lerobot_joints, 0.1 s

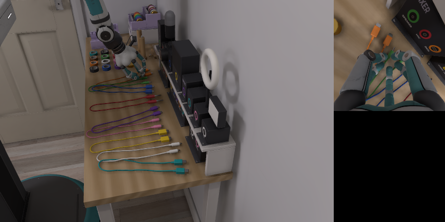R joints -30 64 102 34 -17 93, 585 259 39, 48 9 -87, -9 -99 -15, 26, tips 0 -21 147, 20 -7 147, 13 17 146, -13 17 147, -20 -6 146. Torso joints 820. Base. Camera 470 -896 682, 16 78 -60, 97 -22 -2
{"j1.pos": -30.1, "j2.pos": 64.4, "j3.pos": 102.2, "j4.pos": 33.6, "j5.pos": -17.1, "j6.pos": 92.6, "grip.pos": 17, "thumb_x.pos": 0.0, "thumb_y.pos": -20.9, "thumb_z.pos": 146.7, "index_x.pos": 19.9, "index_y.pos": -6.6, "index_z.pos": 146.6, "middle_x.pos": 12.5, "middle_y.pos": 16.9, "middle_z.pos": 146.4, "ring_x.pos": -12.5, "ring_y.pos": 17.2, "ring_z.pos": 146.9, "little_x.pos": -20.0, "little_y.pos": -6.4, "little_z.pos": 146.5, "t1.pos": 820.1, "forward.pos": 0.0, "left.pos": 0.0, "turn_left.pos": 0.0}

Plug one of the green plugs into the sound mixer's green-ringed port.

{"j1.pos": -29.7, "j2.pos": 67.0, "j3.pos": 98.8, "j4.pos": 34.0, "j5.pos": -16.5, "j6.pos": 91.6, "grip.pos": 17, "thumb_x.pos": 0.0, "thumb_y.pos": -21.2, "thumb_z.pos": 146.2, "index_x.pos": 20.2, "index_y.pos": -6.6, "index_z.pos": 146.7, "middle_x.pos": 12.7, "middle_y.pos": 17.4, "middle_z.pos": 147.0, "ring_x.pos": -12.7, "ring_y.pos": 17.5, "ring_z.pos": 147.1, "little_x.pos": -20.3, "little_y.pos": -6.4, "little_z.pos": 146.6, "t1.pos": 820.2, "forward.pos": 0.0, "left.pos": -0.2, "turn_left.pos": 0.0}
